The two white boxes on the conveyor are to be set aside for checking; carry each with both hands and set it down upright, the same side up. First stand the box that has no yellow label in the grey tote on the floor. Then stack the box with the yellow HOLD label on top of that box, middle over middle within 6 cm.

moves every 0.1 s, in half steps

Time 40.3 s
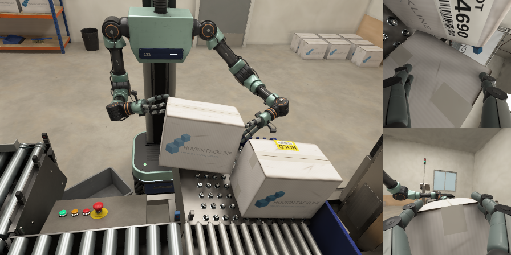C538 R479661495595470497494489401097t500444645i512554646m488563644e412693575 L572688482421530447494410457126t500573647i512426647m488426647e583666584

Rm500472504 Lt500504498
Rm500479503 Lt500504498
Rm500489503
Rm500498503
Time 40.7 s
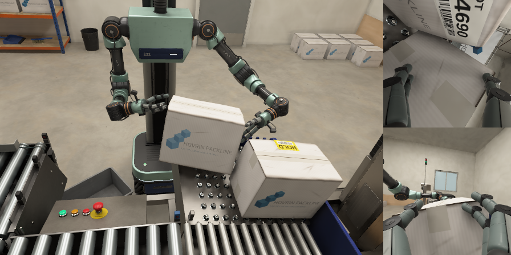C538 R479660496595469499495488401082t500445645i512554646m488534646e412693574 L572688481421530447495410457126t500578644i512426647m488426647e583666584

Rm500507503
Rm500514503 Lt500497501
Rm500519502 Lt500496502
Rm500524501 Lt500495503
Rm500527500 Lt500494503
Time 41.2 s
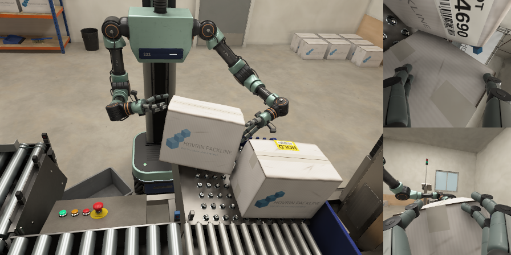C538 R479660496595469500496488401083t500444645i512554646m488536646e412693573 L572688481421530447495410457126t500578644i512426647m488426647e583666584

Rm500528500 Lt500494503
Rm500526499
Rm500520499 Lt500496502
Lt500497501
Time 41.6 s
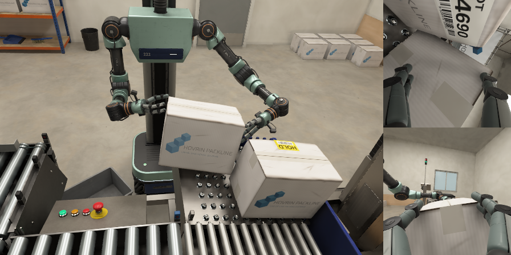C538 R479660496595470499495488401100t500445645i512554646m488570644e412693574 L572688481421530447495410457126t500573647i512426647m488426647e583666584

Rm500497502
Rm500486505 Lt500501499
Rm500479506 Lt500503499
R509496505498492499500m500474507 L488500505t500504498
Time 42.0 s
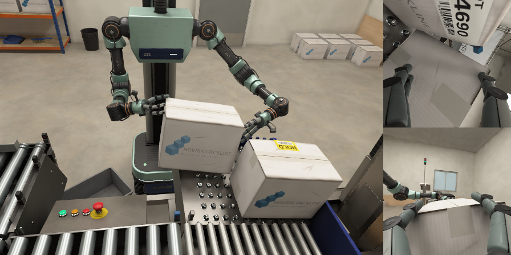C538 R479661495595470498494489401104t500445645i512554646m488578641e413693574 L571688482420530447494410458126t500570647i512426647m488426647e583666584

R518504508497492503500m500470507 L493516508498502493500t500505498
R529512509498492508500m500468506 L498532512500500494500
R534518511499490510500m500469504 L502540513499498496500
R535526509503490511500m500467504 L505544512499498496500
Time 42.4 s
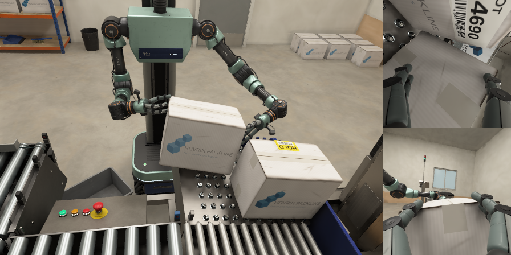C538 R482661496596473497493486401100t500444645i512554646m488569644e416692575 L573694483422530445495410457126t500580643i512426647m488426647e582667586

R533528508503488509500m500465503 L507540511500498494500t500494503
R529526507503488509500t500496500i500505500m500468504 L514532509501496498500
R522522503m500468504 L529520509498490506500t500493503
R515512500i500504500m500473503 L537510507497486510500t500493503
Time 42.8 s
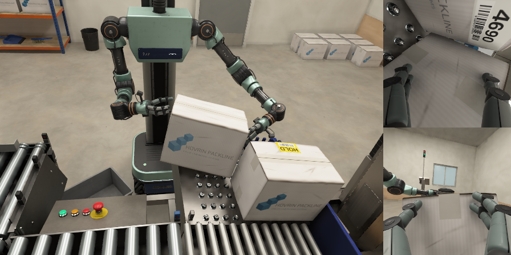C538 R484666497597477497494486401092t500441645i512557646m488544646e418692577 L576700485425529441500410456126t500576645i512426647m488426647e582669588

R502500501t500499500m500490502 L532502504499486510500t500498501
R491496501m500507503 L518498503499488510500t500501500m500504501
Rm500516502 L511498504500490508500
R494498500500496500500m500520501 L510498503498494506500t500502499m500503500
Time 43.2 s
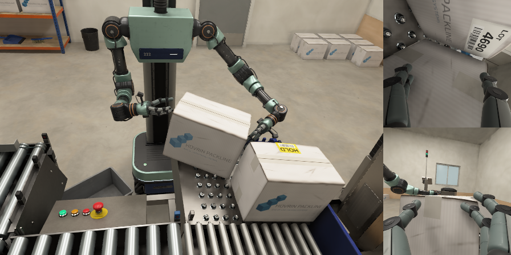C538 R484666497598478501498487401090t500440645i512558646m488536649e417692575 L582701486428523434510410458126t500574646i512426647m488425647e583668590

Rm500520499
R500498500m500520498 Lm500501500
Rm500520497 L499498502m500499500
Rm500517497 Lm500498500
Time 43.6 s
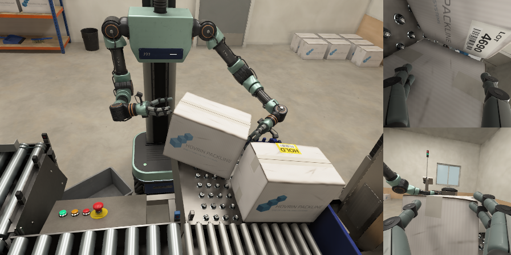C538 R484666497598478502499487401098t500441645i512558646m488554648e416692574 L582701486429522433512410458126t500575645i512426647m488427647e583668590

R500498500m500514497 L497498501
hold
hold
Rm500504499
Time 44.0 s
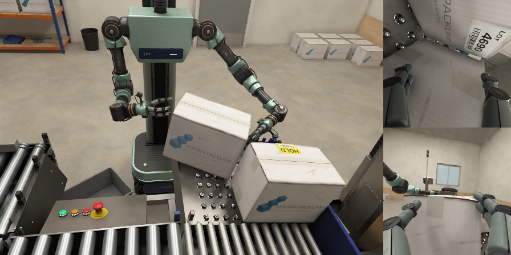C538 R484666497598478502499487401103t500441645i512558646m488564646e416692574 L582701486429522433512410458126t500575645i512426647m488426647e583668590

Rm500502499
Rm500500499
Rm500499500
Rm500498500
Rm500499501
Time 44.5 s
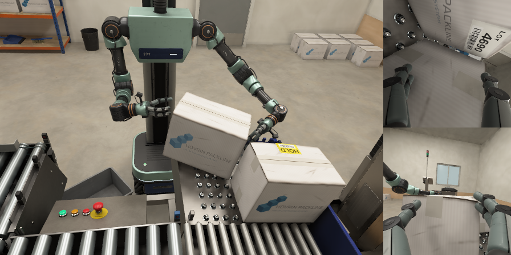C538 R484666497598478502499487401102t500440645i512558646m488562645e416692574 L582701486429522433512410458126t500575645i512426647m488426647e583668590

Rm500498501
Rm500498501
Rm500498501
Rm500498501 Lm500501500
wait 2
Rm500499501
hold
